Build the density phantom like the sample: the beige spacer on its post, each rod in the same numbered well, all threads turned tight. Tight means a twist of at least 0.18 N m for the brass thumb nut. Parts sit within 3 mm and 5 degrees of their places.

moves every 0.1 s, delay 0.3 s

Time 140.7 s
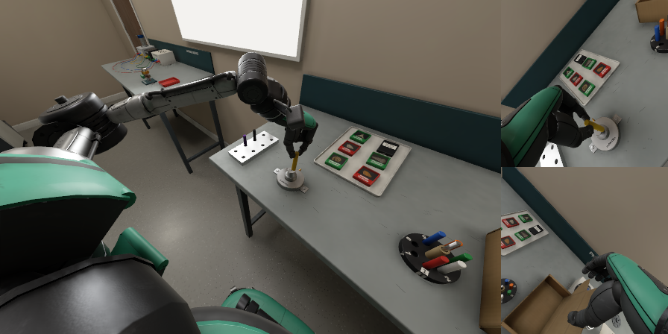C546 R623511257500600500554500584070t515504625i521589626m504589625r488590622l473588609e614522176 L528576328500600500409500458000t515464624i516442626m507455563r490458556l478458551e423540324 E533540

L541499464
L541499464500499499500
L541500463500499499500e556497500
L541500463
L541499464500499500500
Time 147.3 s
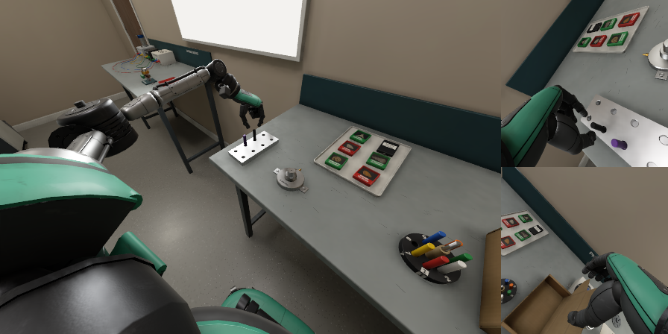C546 R623511257500600500554500584070t515504625i521589626m504589625r488590622l473588609e614522176 L495591391500600500402500480015t515474624i515431625m506457574r490460566l479461560e421544323 E533540

L500512500t501493498i501507498m500500499r500500498l500499498
L500511499t500498500i500502500m500500501r500501500l500499500
L500506500t500498500i500504500m500499500r499500500
L500502500t499502501i499499501m500500501r500500501l500500501
Lt500499500i500502499
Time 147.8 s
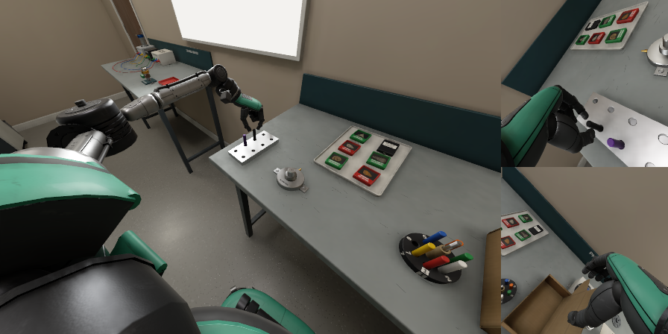C546 R623511257500600500554500584070t515504625i521589626m504589625r488590622l473588609e614522176 L495596391500600500402500480007t515469623i516437625m506457573r490460565l479461559e421544323 E533540

Li500502500
Lt500496500i500504500
hold
Lt500497500i501504500
Lt500497500i501504500
Lt500501500i500501500
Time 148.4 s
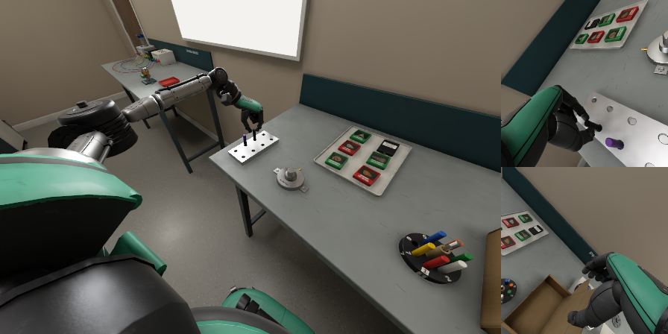C546 R623511257500600500554500584070t515504625i521589626m504589625r488590622l473588609e614522176 L495596391500600500402500480003t515467624i516441625m506457574r490460566l479460560e421544323 E533540

Lt500495499i500505498m500500499r500500499l500500499
Lt501490497i501509496m500500497r500500497l500500497
L500499500t501487496i502511496
L500491499m500500497r500500497l501500497
L500480499t501488496m500500497r500500497
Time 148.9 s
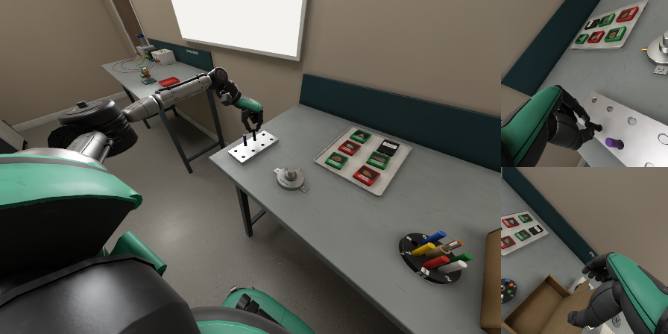C546 R623511257500600500554500584070t515504625i521589626m504589625r488590622l473588609e614522176 L495596391500600500402500480001t515466624i516443625m506457573r490460565l479460558e421544323 E533540

L500467500501501500500i502511496m500500497r500500497l501499498
L502459497500502500500m500500497r500500497l500500498
L510462487500504501500
L520471475500506501500m500500497r500499497l500500498
L529483466500507500500
